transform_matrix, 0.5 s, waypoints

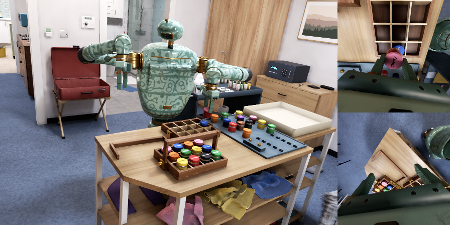R 471 -331 273, 20 1 -98, -93 31 -19, 110. L 452 157 150, 0 1 -100, -99 -11 0, 45. Base. Camera 1723 -439 617, -90 26 -35, 24 97 10
right matrix: -0.301 -0.933 0.198 0.471 -0.951 0.309 0.008 -0.331 -0.069 -0.186 -0.980 0.273; gripper: 0.110
left matrix: 0.109 -0.994 0.001 0.452 -0.994 -0.109 0.008 0.157 -0.008 -0.001 -1.000 0.150; gripper: 0.045
base: 0.000 0.000 0.000

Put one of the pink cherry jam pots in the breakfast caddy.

right matrix: -0.300 -0.933 0.199 0.471 -0.951 0.308 0.010 -0.331 -0.070 -0.186 -0.980 0.273
left matrix: 0.309 -0.951 0.000 0.433 -0.951 -0.309 0.004 -0.032 -0.003 -0.001 -1.000 0.124; gripper: 0.036
